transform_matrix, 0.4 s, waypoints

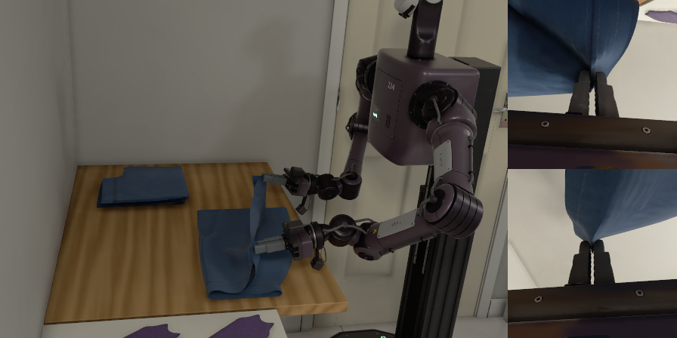R 414 -152 126, 97 9 22, -9 100 0, 3. L 517 238 111, 99 0 -17, 0 100 -1, 6. Base. Camera 811 1460 813, -20 -91 -37, -98 19 6
right matrix: 0.215 -0.087 0.973 0.414 0.015 0.996 0.085 -0.152 -0.976 -0.004 0.216 0.126; gripper: 0.003
left matrix: -0.169 0.001 0.986 0.517 -0.006 1.000 -0.002 0.238 -0.986 -0.006 -0.169 0.111; gripper: 0.006
base: 0.000 0.000 0.000

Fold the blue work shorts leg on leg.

right matrix: 0.209 -0.078 0.975 0.420 0.021 0.997 0.075 -0.152 -0.978 0.005 0.210 0.163
left matrix: -0.147 0.002 0.989 0.526 0.001 1.000 -0.002 0.237 -0.989 0.001 -0.147 0.122; gripper: 0.007
